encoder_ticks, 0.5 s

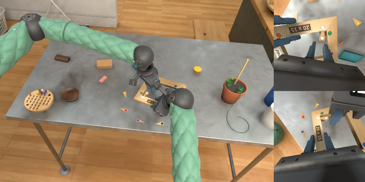R joints 74 26 -65 89 -85 74 -64, 853 67 109, -1 62 -79, 85 42 31, 30. L joints 99 39 -97 95 88 -77 58, 883 147 112, 22 -8 -97, -2 100 -9, 24. Torso joints 584. Camera 461 -371 867, 36 54 -76, 85 -53 2
2887,2345,1307,3063,1080,2892,1318,30,3169,2490,950,3126,3050,1173,2711,24,584

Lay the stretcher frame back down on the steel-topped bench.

2886,2345,1307,3064,1079,2891,1318,1,3165,2514,947,3179,2975,1225,2641,24,584
